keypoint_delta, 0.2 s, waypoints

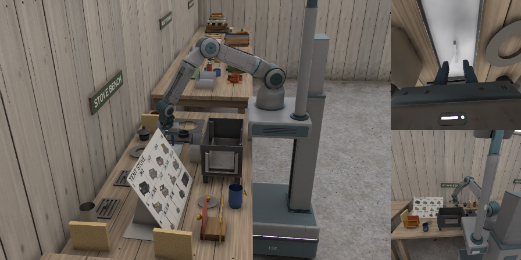R -150 890 1715, 3 97 26, -99 -1 14, 30. Base. Camera 1625, -1 43 90, 100 2 0

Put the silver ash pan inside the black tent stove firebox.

R500518506 B500500500
